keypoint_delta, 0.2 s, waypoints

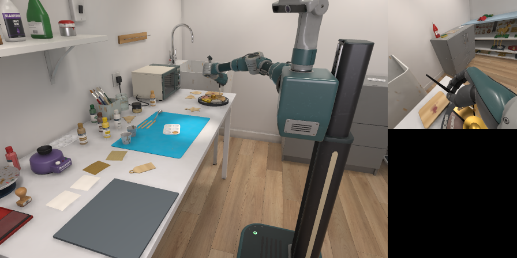R 182 433 1748, -6 64 76, 100 0 8, 4, tips 15 37 124, 24 56 125, 6 56 125, -10 43 56, -22 42 51. Base. Camera 554, 0 41 91, 100 -1 0

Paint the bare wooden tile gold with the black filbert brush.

R500500500504500500495500500t501516494i498492497m500492496r500500500l500500500 B500500500
